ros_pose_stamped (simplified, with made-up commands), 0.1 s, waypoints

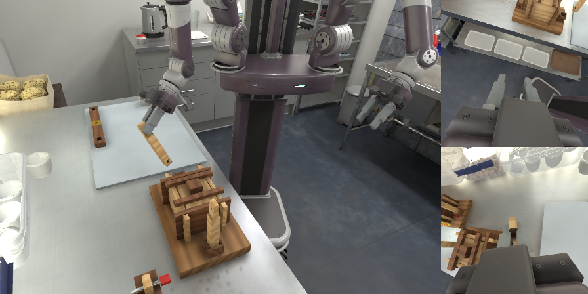R 365 -454 223, 59 -48 -65, -74 -63 -21, 14. L 396 206 273, 31 -59 -75, -89 -46 0, 36. Base. Camera 1088 -285 673, -81 7 -58, 5 100 4
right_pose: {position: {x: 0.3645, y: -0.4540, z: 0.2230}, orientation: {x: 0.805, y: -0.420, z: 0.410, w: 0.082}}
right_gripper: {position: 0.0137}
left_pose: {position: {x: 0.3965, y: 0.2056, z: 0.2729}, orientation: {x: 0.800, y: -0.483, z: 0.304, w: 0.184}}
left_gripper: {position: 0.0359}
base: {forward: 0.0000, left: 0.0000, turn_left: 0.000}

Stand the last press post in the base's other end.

right_pose: {position: {x: 0.3771, y: -0.4273, z: 0.2337}, orientation: {x: 0.845, y: -0.268, z: 0.460, w: 0.047}}
right_gripper: {position: 0.0002}
left_pose: {position: {x: 0.3962, y: 0.2048, z: 0.2732}, orientation: {x: 0.800, y: -0.486, z: 0.298, w: 0.185}}
